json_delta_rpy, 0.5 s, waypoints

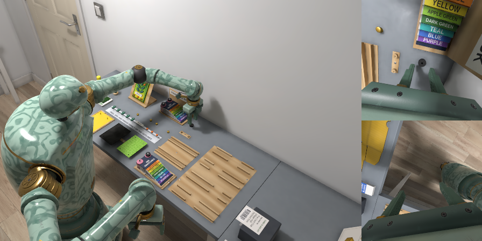R 454 -304 159, 0 -1 -100, -100 -1 0, 88. L 608 383 44, 0 1 -100, 63 77 1, 37. Base. Camera 580 -791 1096, -2 74 -67, 100 3 0

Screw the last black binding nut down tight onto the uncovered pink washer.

{"right": {"position": {"x": -0.1, "y": 0.1, "z": 0.1}}, "left": {"position": {"x": -3.5, "y": 2.6, "z": -34.8}, "rotation": {"roll": 0.0, "pitch": -0.1, "yaw": -0.2}}}
